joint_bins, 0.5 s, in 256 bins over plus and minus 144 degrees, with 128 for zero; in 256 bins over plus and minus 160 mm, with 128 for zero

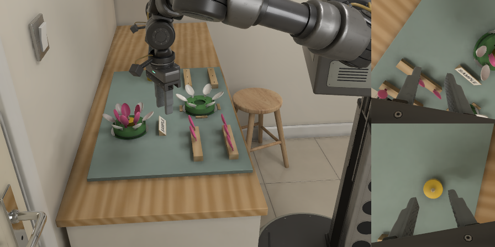R joints 101 23 -125 66 -55 19 -74, 682 -275 80, 15 9 -98, 52 -85 0, 49. L joints 115 27 -117 104 -70 17 -155, 526 220 163, 0 0 -100, 64 -77 0, 39. Torso joints 745. Base. Camera 299 1152 679, 15 -84 -51, -99 -16 -3

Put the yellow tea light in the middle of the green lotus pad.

127 127 128 126 129 128 128 113 128 128 128 128 128 128 128 90 128 128 128 128
